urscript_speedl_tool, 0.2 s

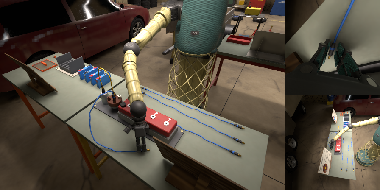R -37 783 514, 3 94 -33, -8 33 94, 24. Camera 815, -2 63 78, 100 4 0

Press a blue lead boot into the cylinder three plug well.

speedl(in_tool([0.000, -0.001, 0.023, 0.00, 0.00, 0.00]), a=5)
rq_move(200)
